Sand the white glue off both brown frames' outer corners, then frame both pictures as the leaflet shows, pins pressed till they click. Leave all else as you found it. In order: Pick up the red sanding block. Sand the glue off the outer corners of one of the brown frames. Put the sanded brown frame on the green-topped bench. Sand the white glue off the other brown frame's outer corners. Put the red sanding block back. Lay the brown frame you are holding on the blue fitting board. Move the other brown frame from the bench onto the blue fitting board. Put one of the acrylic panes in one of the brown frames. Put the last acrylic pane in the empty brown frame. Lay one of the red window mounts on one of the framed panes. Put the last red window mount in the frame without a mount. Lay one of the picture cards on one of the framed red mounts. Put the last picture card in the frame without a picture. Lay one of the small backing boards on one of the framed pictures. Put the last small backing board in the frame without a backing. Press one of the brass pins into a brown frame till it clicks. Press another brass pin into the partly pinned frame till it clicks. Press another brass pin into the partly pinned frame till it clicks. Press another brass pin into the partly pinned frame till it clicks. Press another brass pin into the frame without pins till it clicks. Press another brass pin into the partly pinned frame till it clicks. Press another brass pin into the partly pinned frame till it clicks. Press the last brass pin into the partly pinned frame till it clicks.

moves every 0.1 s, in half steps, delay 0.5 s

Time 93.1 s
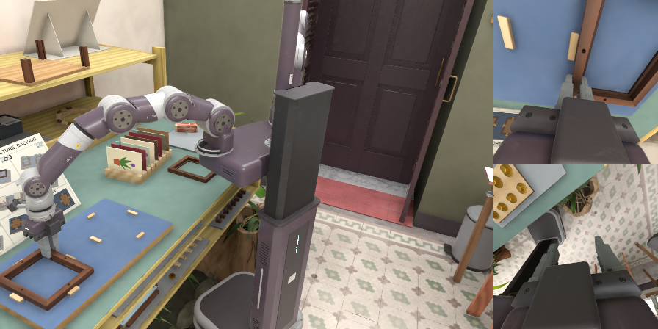C527 R555654670500600500570500572071e551539632 L372685458499600499459498409015e420589491

hold
L502498499501500502518
hold
hold
hold
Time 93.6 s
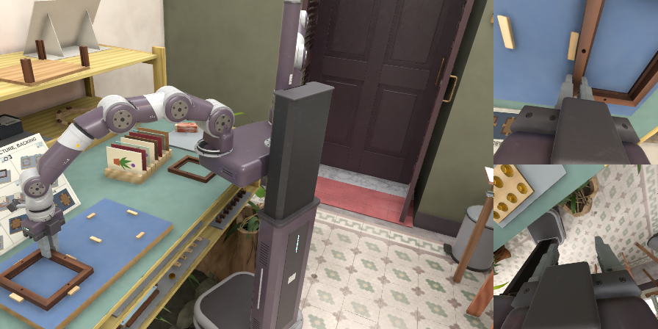C527 R555654670500600501570499572071e551539632 L372685458499600499459499409015e420589492

L502490503
L502474503
L501456502
L501442502
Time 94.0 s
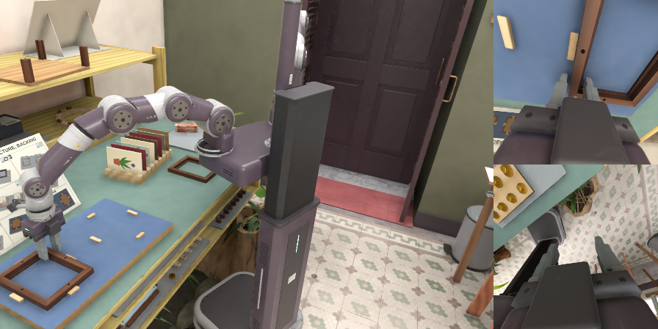C527 R555654670500600501570499572071e551539632 L372685458498600500459499409033e420589491

L505448506500506500500
L514472519500518500500
L525492541499534498500
L538498561499552498500
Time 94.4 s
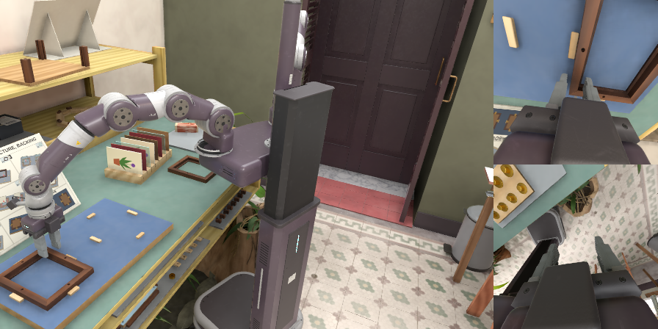C527 R555654670500600501570499572071e551539632 L372681458498600499459499409033e420587491

L546498575500564500500
L549498583500572500500
L552498586500576500500
L549498586500576500500
